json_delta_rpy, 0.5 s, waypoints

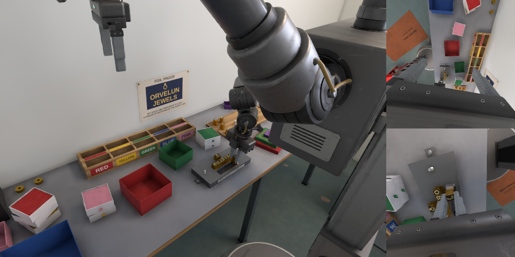R 326 -13 63, 10 -1 -99, -99 8 -10, 17. L 447 402 527, 0 0 -100, 96 -27 0, 110. Base. Camera -70 665 703, 57 -60 -55, -70 -71 4

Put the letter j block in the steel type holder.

{"right": {"position": {"x": 0.0, "y": 0.0, "z": -12.0}, "rotation": {"roll": 0.0, "pitch": 2.6, "yaw": 0.0}, "grip": 0.00}, "left": {"position": {"x": -0.2, "y": 0.0, "z": -0.7}, "rotation": {"roll": 0.1, "pitch": -0.1, "yaw": -0.1}}, "base": {"forward": -0.1, "left": 0.0, "turn_left": 0.0}}
